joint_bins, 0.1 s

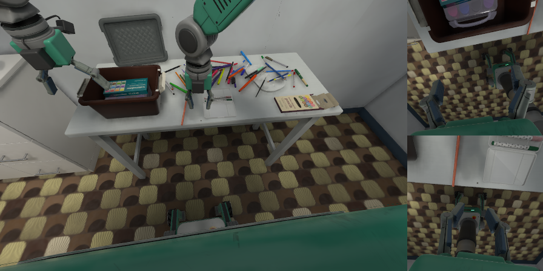R joints 131 -8 33 96 -30 -42 61, 475 -44 131, 0 0 -100, -16 -99 0, 44. L joints 151 13 13 110 -25 -46 24, 472 272 232, 0 0 -100, 0 -100 0, 116. Torso joints 256. Base. Camera 112 -9 506, 53 -7 -84, -13 -99 0

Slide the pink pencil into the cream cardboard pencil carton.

120 120 129 117 127 127 133 69 128 128 128 128 128 128 128 255 127 128 128 128
